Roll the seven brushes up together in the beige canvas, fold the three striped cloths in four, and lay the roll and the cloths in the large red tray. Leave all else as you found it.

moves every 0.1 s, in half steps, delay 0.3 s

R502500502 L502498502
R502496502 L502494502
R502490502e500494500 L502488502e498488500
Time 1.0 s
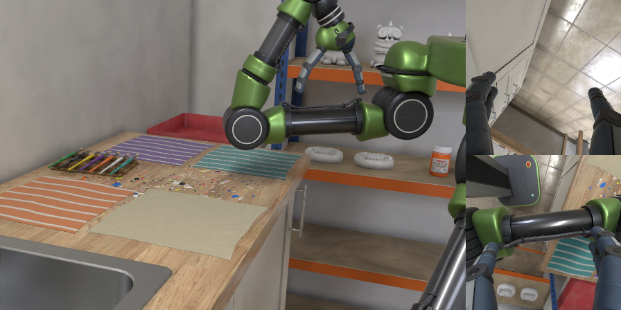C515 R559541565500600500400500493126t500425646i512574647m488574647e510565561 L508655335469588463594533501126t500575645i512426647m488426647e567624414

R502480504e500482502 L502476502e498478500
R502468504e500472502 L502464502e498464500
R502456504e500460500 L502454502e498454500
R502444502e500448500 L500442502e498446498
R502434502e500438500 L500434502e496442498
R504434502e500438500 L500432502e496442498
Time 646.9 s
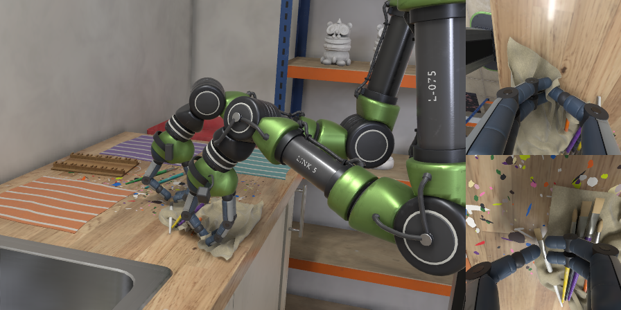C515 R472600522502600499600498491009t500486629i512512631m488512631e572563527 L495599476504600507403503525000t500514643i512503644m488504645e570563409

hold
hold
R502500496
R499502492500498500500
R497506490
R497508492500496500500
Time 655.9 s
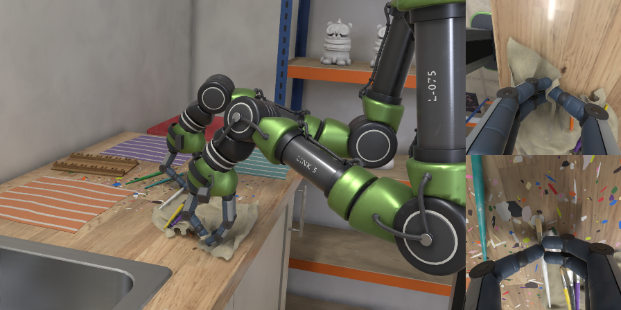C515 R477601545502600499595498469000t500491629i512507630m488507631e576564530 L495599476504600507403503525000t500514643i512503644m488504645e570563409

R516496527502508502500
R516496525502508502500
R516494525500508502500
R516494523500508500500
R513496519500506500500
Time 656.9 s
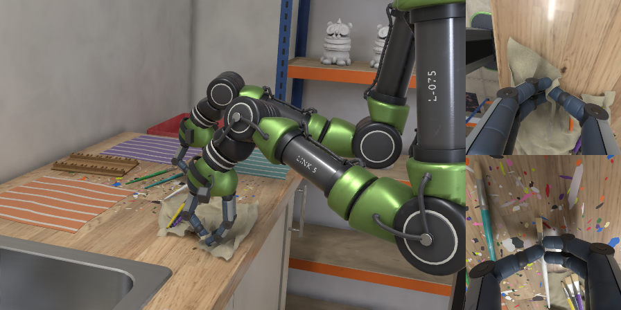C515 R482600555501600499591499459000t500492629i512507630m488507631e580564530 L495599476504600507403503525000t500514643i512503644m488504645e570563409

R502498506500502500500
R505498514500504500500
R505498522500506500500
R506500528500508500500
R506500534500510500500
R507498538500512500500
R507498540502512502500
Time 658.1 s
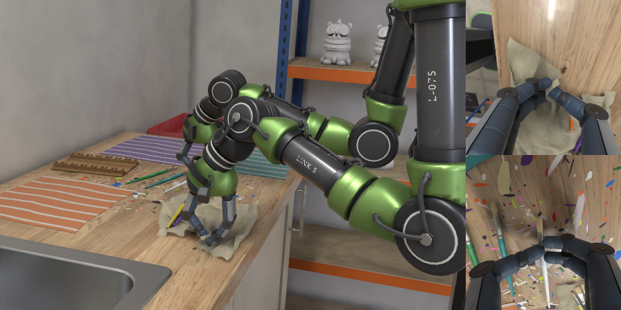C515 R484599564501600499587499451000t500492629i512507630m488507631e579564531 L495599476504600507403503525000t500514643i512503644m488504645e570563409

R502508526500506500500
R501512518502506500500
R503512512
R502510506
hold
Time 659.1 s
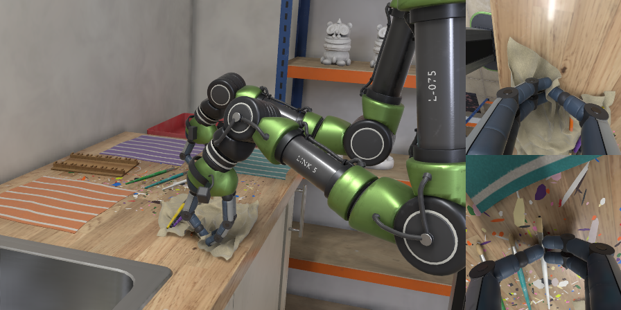C515 R484602574501600500582499443000t500492629i512507631m488507631e577564533 L495599476504600507403503525000t500514643i512503644m488504645e570563409

Rt500498500i500502500m500502500
Rt500496500i500504500m500504500
Rt500495500i500505500m500505500
Rt500494500i500506500m500507500
Ri500505500
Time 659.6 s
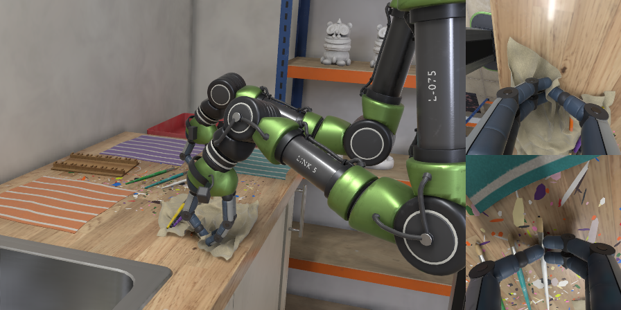C515 R484602573501600499582499443000t500491629i512508631m488508631e577564533 L495599476504600507403503525000t500514643i512503644m488504645e570563409

hold
Rt500498500
hold
hold
hold
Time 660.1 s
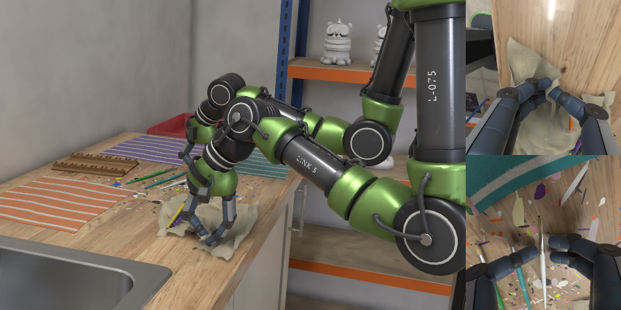C515 R484602573501600499582499443013t500485629i512515631m488515631e577564533 L495599476504600507403503525000t500514643i512503644m488504645e570563409

R502488500
R502474498502500502500
R506456494502498502500
R511442485500494502500
R524440470500492502500
R533444458500490500500
R539456451500490500500
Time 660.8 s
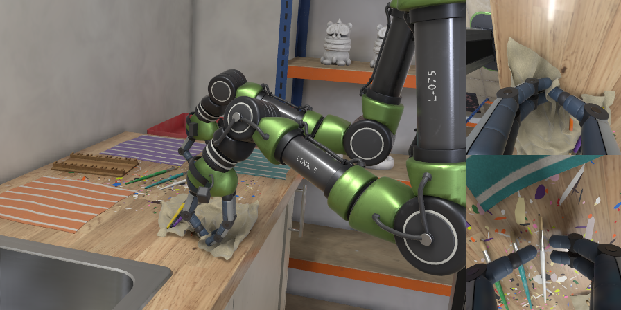C515 R484599573500600500582500443015t500483629i512516631m488516631e577564533 L495599476504600507403503525000t500514643i512503644m488504645e570563409

R539468453500492500500
R532480462500494500500
R522490472
R513494483
hold
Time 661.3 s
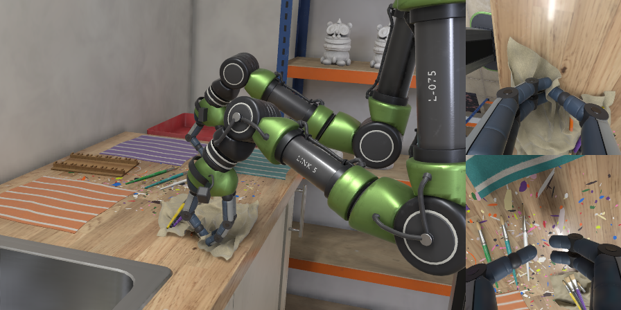C515 R490589566500600500586501449015t500483629i512516631m488516631e582565531 L495599476504600507403503525000t500514643i512503644m488504645e570563409

R504498498
hold
hold
R501500488500496500500
R502500474500492500500
R503500456500488500500
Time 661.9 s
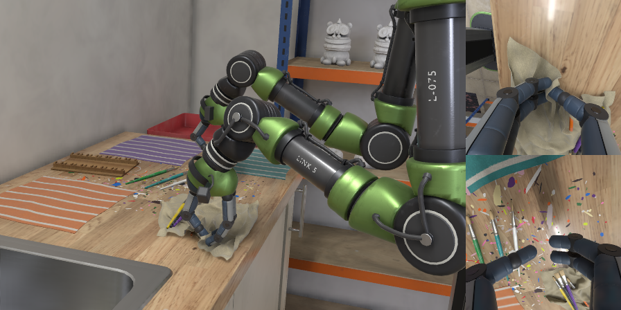C515 R493587562500600500587500450015t500483629i512516631m488516631e585565530 L495599476504600507403503525000t500514643i512503644m488504645e570563409

R504500440500482500500
R503500422500478500500
R502502408500472500500
R499504400500470500500
R497506398498470500500
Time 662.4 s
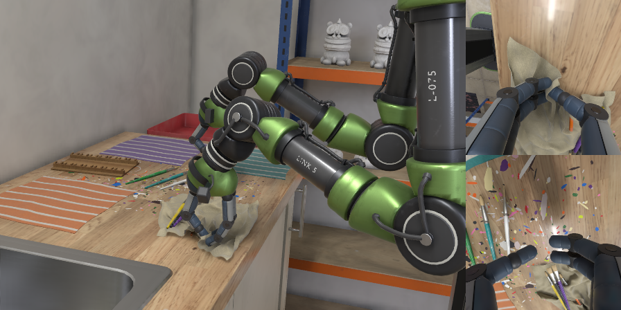C515 R493588555500600500590500457015t500483629i512516631m488516631e586565529 L495599476504600507403503525000t500514643i512503644m488504645e570563409

R495514400498470498500
R496520404498470498500
R495526418498474498500
R496526434498478498500
R495520454498486498500
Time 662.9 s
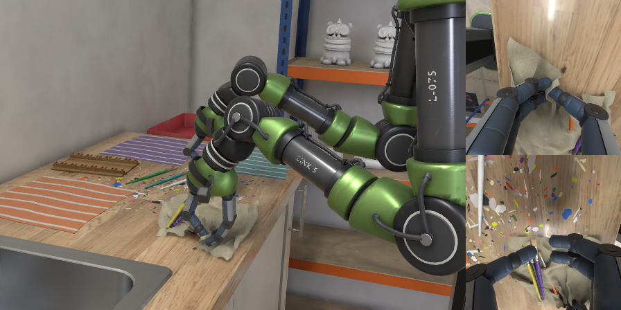C515 R492589535501600500597500476015t500483629i512516631m488516631e589565528 L495599476504600507403503525000t500514643i512503644m488504645e570563409

R496514468498490498500
R499508482
hold
hold
hold
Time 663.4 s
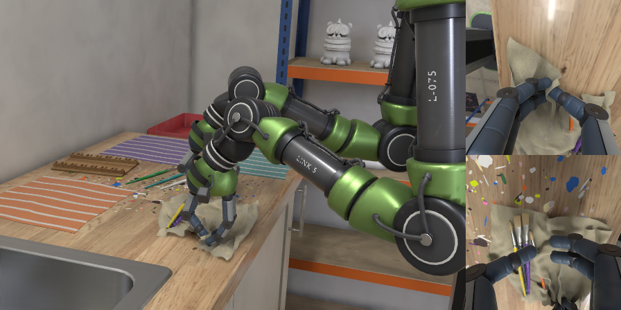C515 R491594523502600500599498489015t500483629i512516631m488516631e589565528 L495599476504600507403503525000t500514643i512503644m488504645e570563409

hold
R495498490t500493500i500507500m500507500
R489496481500502502500
R478492465500504502500
R469492452500506500500
R462492440500508500500
R459496433500510500500
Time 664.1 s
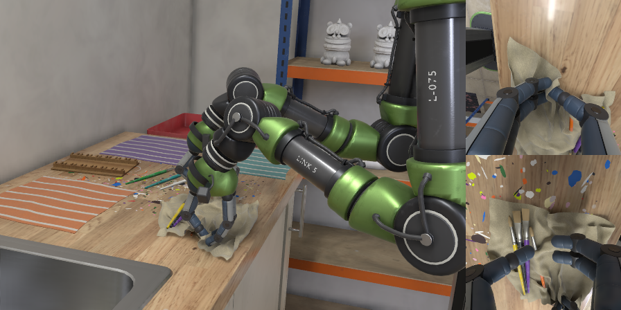C515 R491594522502600499599498490021t500480629i512518631m488518631e588565528 L495599476504600507403503525000t500514643i512503644m488504645e570563409

R457498429500510500500
R459502429500510500500
R464508436
R470516446
R479516461498504502500
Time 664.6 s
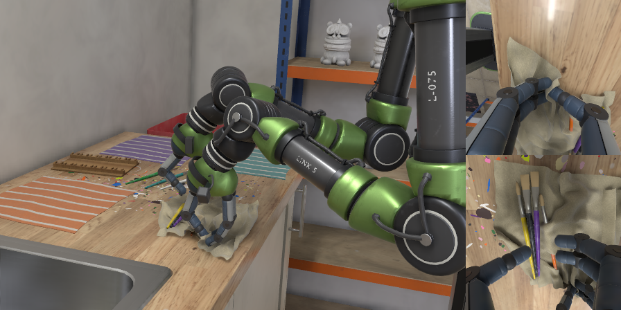C515 R483593510502600500599498484029t500476629i512522631m488523631e578564526 L495599476504600507403503525000t500514643i512503644m488504645e570563409

R488512475
R495508486
R499502492500500500500
R500500498
hold
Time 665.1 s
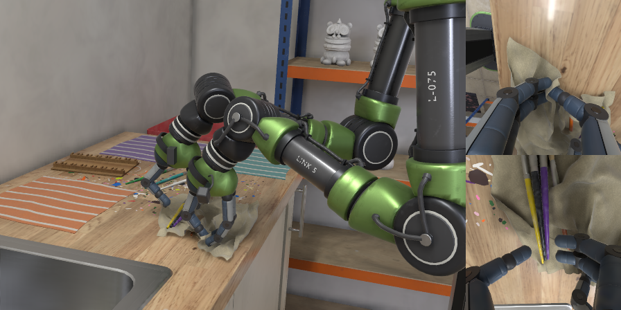C515 R477596500502600499598498480029t500476629i512522631m488523631e572563522 L495599476504600507403503525000t500514643i512503644m488504645e570563409

hold
hold
R502504500500500502500t500501500i500499500m500499500
R502510500t500503499i500497499m500497499
R504516500500502504500t500501500i500499500m500499500
R504518500t500503499i500497499m500497499
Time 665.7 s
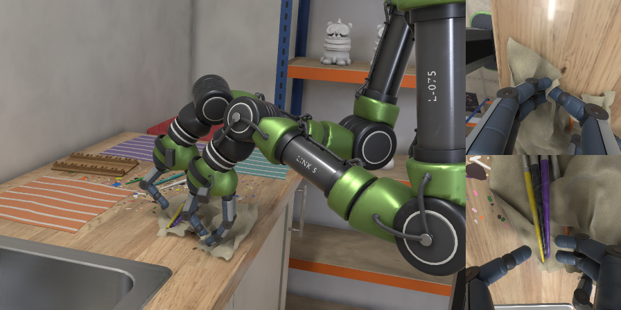C515 R476596498502600499598498480029t500476629i512522631m488523631e571563522 L495599476504600507403503525000t500514643i512503644m488504645e570563409

R504520500t500501500i500499500m500499500
R502520500t500503499i500497499m500497499
R502516500t500499501i500501500m500500501
R502512500t500499501
Rm500501501
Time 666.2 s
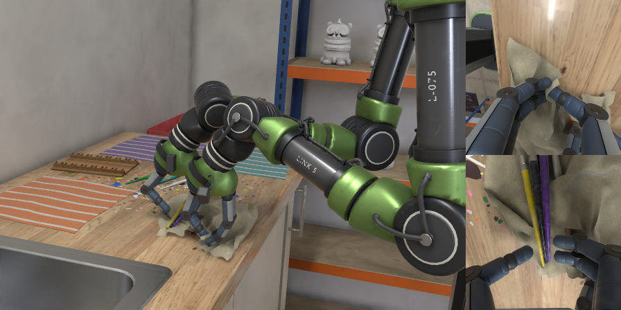C515 R476599498500600500598500479024t500479628i512520630m488520630e573563522 L495599476504600507403503525000t500514643i512503644m488504645e570563409

Rm500501500
hold
hold
hold
hold
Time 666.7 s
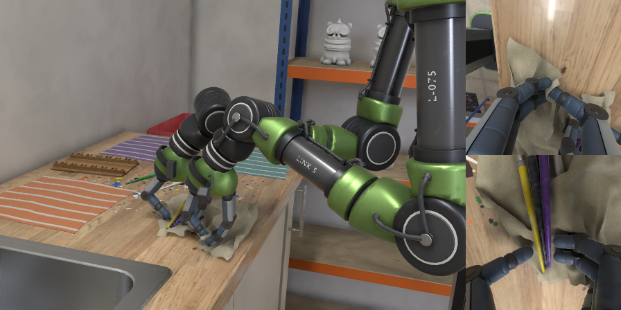C515 R476602498500600500598500479025t500479629i512521630m488520631e573563523 L495599476504600507403503525000t500514643i512503644m488504645e570563409

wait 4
Rt500505500i500496501m500495500
hold
Rt500505500i500495500m500495500
Rt500505500i500495500m500495500
Rt500505500i500495500m500495500
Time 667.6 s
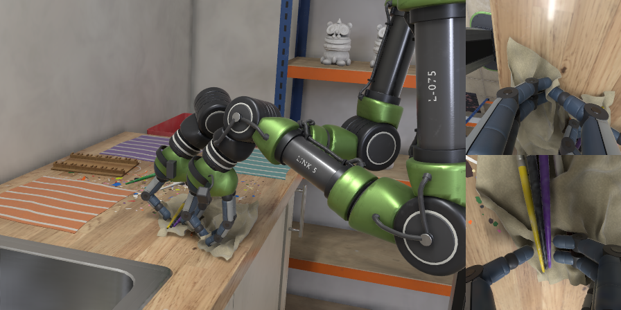C515 R476602498500600499598500479021t500481629i512519631m488519631e573563523 L495599476504600507403503525000t500514643i512503644m488504645e570563409

Rt500505500i500495500m500495500
Rt500505500i500495500m500495500
Rt500501499i500499499m500499499
Rt500504497i500497498m500497498
Rt500504497
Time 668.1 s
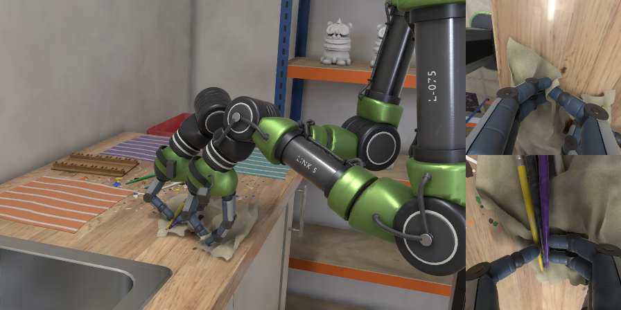C515 R476602498500600499598500479009t500487630i512514631m488512631e573563523 L495599476504600507403503525000t500514643i512503644m488504645e570563409

hold
Rm500498499
hold
hold
hold
hold
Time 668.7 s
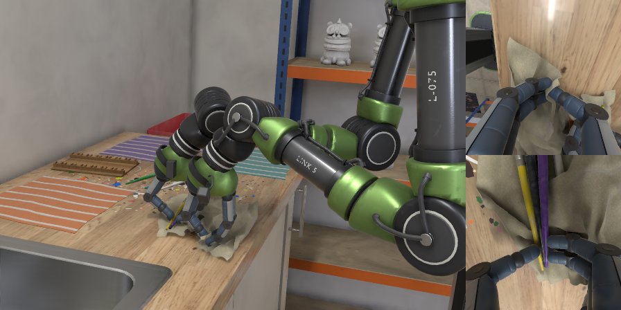C515 R476602498500600500598500479008t500487629i512513630m488511630e573563522 L495599476504600507403503525000t500514643i512503644m488504645e570563409

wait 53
R502498500
R502496500
R502492500500498500500
R500490500500496500500
R500492500500494500500m500499500
R500494500500490502500t500501500i500499500m500499500
R498496500500488502500i500499500
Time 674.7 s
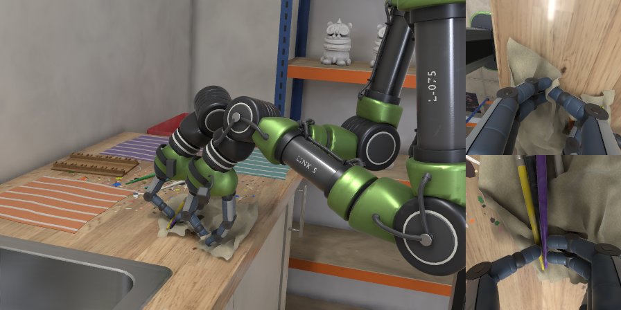C515 R476601498500600500598500480004t500489628i512511630m488510630e573563522 L495599476504600507403503525000t500514643i512503644m488504645e570563409

R498498500500488500500t500503502i500496501m500496501
R498498500500488500500
R498498500500488500500t500503501i500496500m500496500
R498498500500488500500t500501499i500499499m500499499
R498498498500488500500t500503498i500498499m500498499
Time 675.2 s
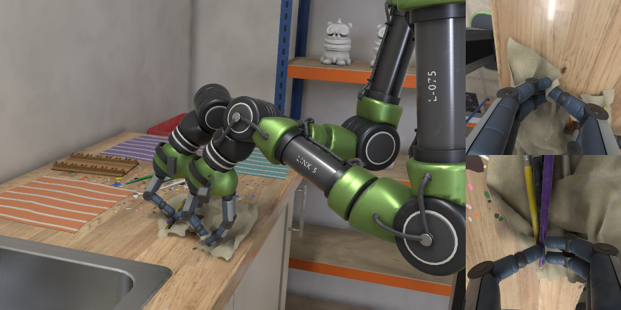C515 R476600498500600500599500486001t500491628i512510630m488509630e573563523 L495599476504600507403503525000t500514643i512503644m488504645e570563409

R496498498500490500500
R498500498500492500500
R500500500500494500500
hold
Rt500502499
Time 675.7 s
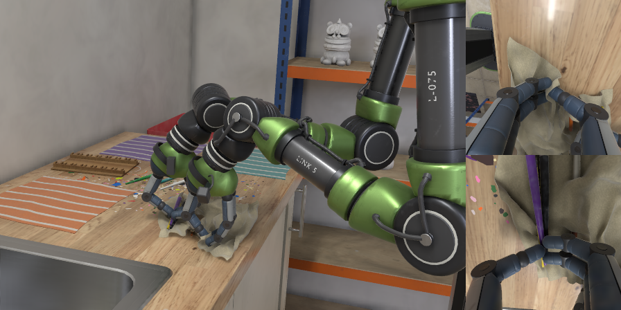C515 R475600498500600500600500495000t500493629i512508631m488505630e572563523 L495599476504600507403503525000t500514643i512503644m488504645e570563409

Ri500497498
hold
hold
hold
R500502500
